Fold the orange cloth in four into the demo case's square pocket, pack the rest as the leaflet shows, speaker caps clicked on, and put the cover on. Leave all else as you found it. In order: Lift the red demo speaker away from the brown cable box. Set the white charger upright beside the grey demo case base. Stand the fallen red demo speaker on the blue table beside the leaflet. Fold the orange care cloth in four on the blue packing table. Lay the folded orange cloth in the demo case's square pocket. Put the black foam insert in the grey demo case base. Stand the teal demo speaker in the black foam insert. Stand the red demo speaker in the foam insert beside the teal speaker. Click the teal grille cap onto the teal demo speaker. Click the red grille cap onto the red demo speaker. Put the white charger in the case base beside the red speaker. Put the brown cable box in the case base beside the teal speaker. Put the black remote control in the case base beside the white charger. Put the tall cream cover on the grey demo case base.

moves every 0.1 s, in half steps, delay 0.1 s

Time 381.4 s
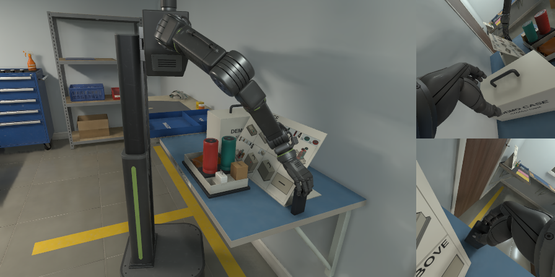C521 R582617435521597513550500414019t513521605i517552606m504552606r490554602l477552591e514522424 L534561620512598484440520578072t513503604i518419605m503419605r490418602l477418589e450495661

Rt501518494i500493497m500494497r500492500
Rt503529489i500488495m500491497
Rt503531487i499485494m500491496r500496499
Rt502529488m500491496r500495498
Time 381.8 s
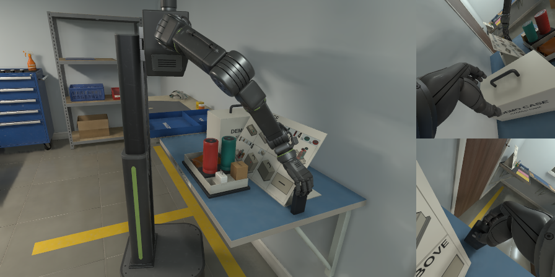C521 R582617435521597513550500414016t514523604i518552605m503551606r489549603l477547591e514522424 L534561620512598484440520578072t513503604i518419605m503419605r490418602l477418589e450495661

hold
Rm501491496
Rt501528488i501484494
hold
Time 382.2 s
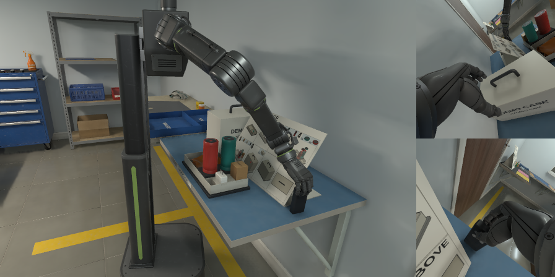C521 R582617435521597513551500414015t515524604i517552605m503550605r489548602l477547591e514522424 L534561620512598484440520578072t513503604i518419605m503419605r490418602l477418589e450495661

hold
Rt499528488
hold
hold
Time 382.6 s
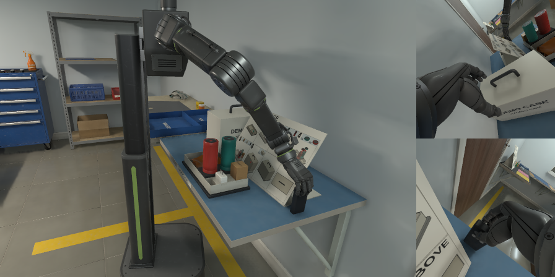C521 R582617435521597513550500414015t515524604i519552605m503550605r489548602l477547591e514522424 L534561620512598484440520578072t513503604i517419605m503419605r490418602l477418589e450495661

R496466499500496500500
R488432498498490498500e480454467
R463408494493480497500t499528488r501495498
R432406491489472494500
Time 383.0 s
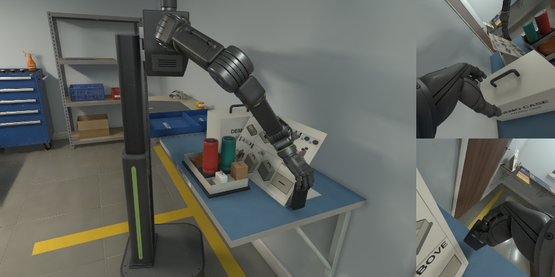C521 R581611435521597513553499415015t515524604i519552605m503550605r489548602l477547591e512519421 L534561620512598484440520578072t513503604i518419605m503419605r490418602l477418589e450495661

R403418492484466491500
R388432495484464487500
R380446500483462485500
R379454506483460485500t498528488
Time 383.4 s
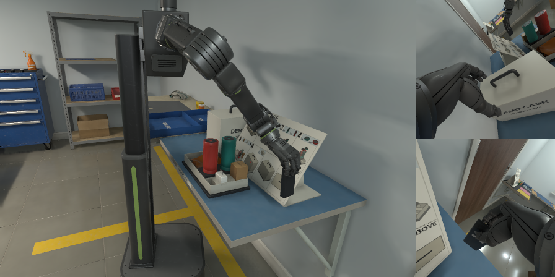C521 R562596433526596508570487430015t515524604i519552605m503550605r489548602l477547591e492508408 L534561620512598484440520578072t513503604i518419605m503419605r490418602l477418589e450495661

R383460514485458486500
R388462519490458488500
R392464522492458489500
R399466527496456490500
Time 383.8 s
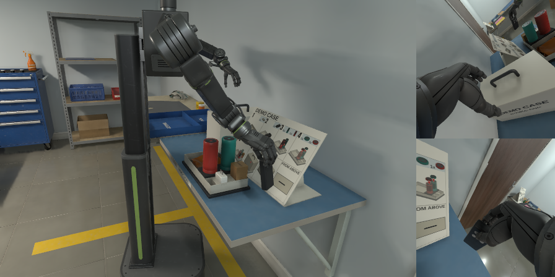C521 R543589436532594508583476450015t514524604i519552605m503550605r489549602l477547591e475501403 L534561620512598484440520578072t513503604i517419605m503419605r490418602l477418589e450495661

R406470532497454494500
R415474535500454498500e421458503
R421480538501454504500t498528488m501492497r501494497e426460506
R430484540503454506500
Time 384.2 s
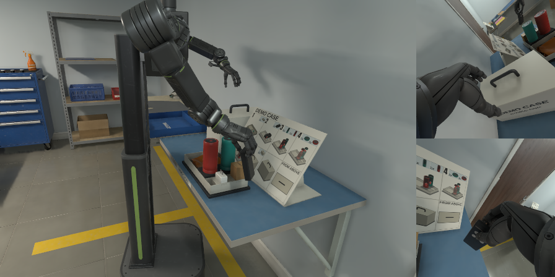C521 R530585440532594514592473471015t514524604i519552605m503550606r489549602l477547591e465495403 L534561620512598484440520578072t513503604i517419605m503419605r490418602l477418589e450495661

R436490541504454510500
R442496542502456512500
R447502544502456514500
R451508545500456514500
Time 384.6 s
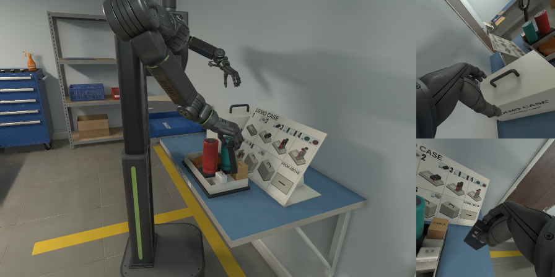C521 R518583449520595522598479499016t514524604i519552605m504551606r490549602l477547591e455489404 L534561620512598484440520578072t513503604i517419605m503419605r490418602l477418589e450495661

R455514546501456516500
R459522545499456516500
R463532547499456516500
R465542546499458516500
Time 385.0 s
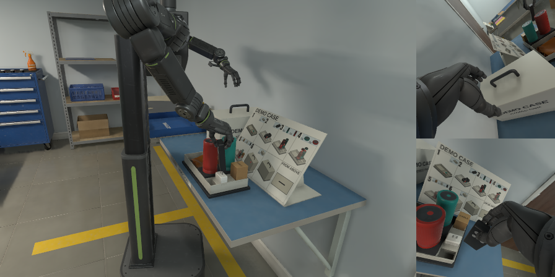C521 R510587457505597525596488525016t514524604i519552605m504551606r490549602l477547591e457489404 L534561620512598484440520578072t513503604i518419605m503419605r490418602l477418589e450495661

R469556544496458515500
R472566539496460513500
R482570527497466509500
R489566516499476506500
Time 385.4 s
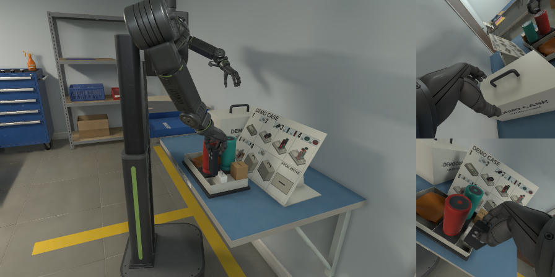C521 R505596463493597523589496545016t514524604i519552605m504551606r490549602l477547591e466494403 L534561620512598484440520578072t513503604i517419605m503419605r490418602l477418589e450495661

R495546505
hold
hold
hold
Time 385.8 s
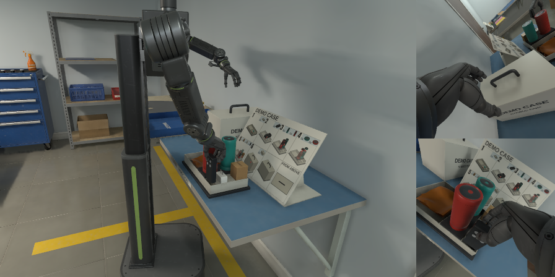C521 R504603464489597522585498552016t514524604i519552605m504551606r490549602l477547591e473501403 L534561620512598484440520578072t513503604i517419605m503419605r490418602l477418589e450495661

hold
R498500500
R498500500498502498500
R498502500
R496502501496504499500
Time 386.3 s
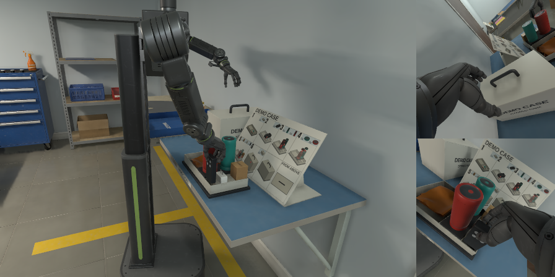C521 R504604464490597522586498551016t514524604i519552605m504551606r490549602l477547591e473501403 L534561620512598484440520578072t513503604i518419605m503419605r490418602l477418589e450495661

R496504501
R498506500t497528489i498483493
R500510500
R500512500
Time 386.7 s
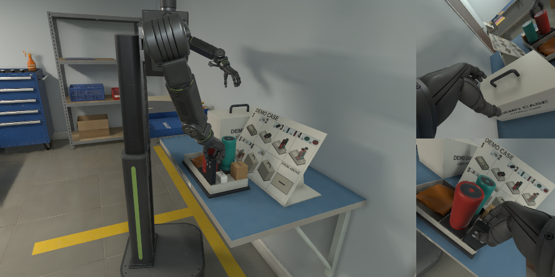C521 R504605464490597520586498550016t512523604i518551605m504551606r490549602l477547591e474502403 L534561620512598484440520578072t513503604i517419605m503419605r490418602l477418589e450495661

R498512500t499528488i499485494r501493496
R498498500
hold
Rr501494497
